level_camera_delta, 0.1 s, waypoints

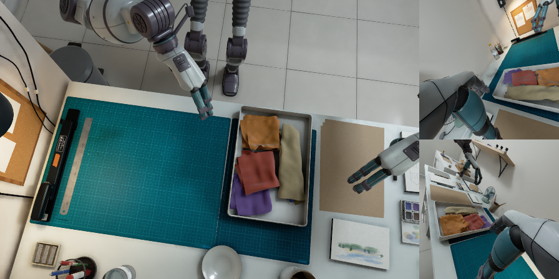R -38 835 390, 7 99 -13, 52 -15 -84, 119, tips 21 -12 152, 30 129 154, 5 128 155. L 448 830 172, -10 99 -8, 79 13 60, 117, tips 21 12 152, 30 -123 156, 5 -129 154. Base. Camera 1038, 1 96 29, 100 -1 0

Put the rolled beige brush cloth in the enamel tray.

done
